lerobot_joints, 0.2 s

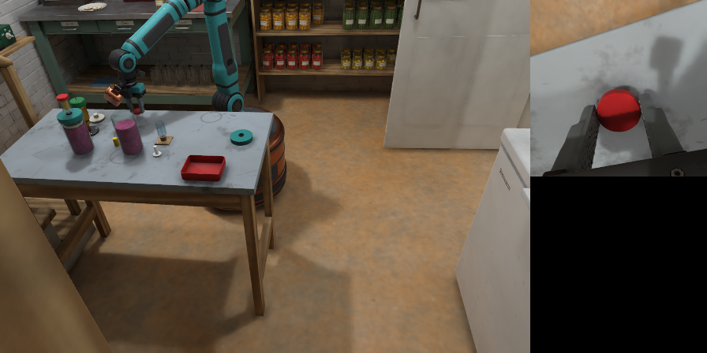R joints 37 -3 116 0 68 -29, 488 -320 839, -1 0 -100, 14 99 0, 39. Base. Camera 2006 409 1674, -78 -9 -62, -7 100 -6
{"j1.pos": 36.7, "j2.pos": -3.3, "j3.pos": 116.2, "j4.pos": -0.2, "j5.pos": 67.5, "j6.pos": -28.7, "grip.pos": 36, "forward.pos": 0.0, "left.pos": 0.0, "turn_left.pos": 0.0}

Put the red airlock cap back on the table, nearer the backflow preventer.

{"j1.pos": 36.1, "j2.pos": -0.1, "j3.pos": 115.0, "j4.pos": -0.1, "j5.pos": 65.3, "j6.pos": -28.0, "grip.pos": 33, "forward.pos": 0.0, "left.pos": 0.0, "turn_left.pos": 0.0}
